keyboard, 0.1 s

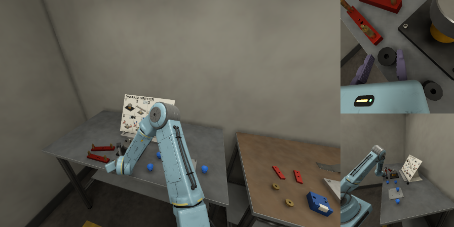R -312 635 547, -52 57 64, 78 0 63, 54. Base. Camera 663, 0 50 87, 100 0 0

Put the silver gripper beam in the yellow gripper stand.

> a2 r17 w10 k1 q2 l2
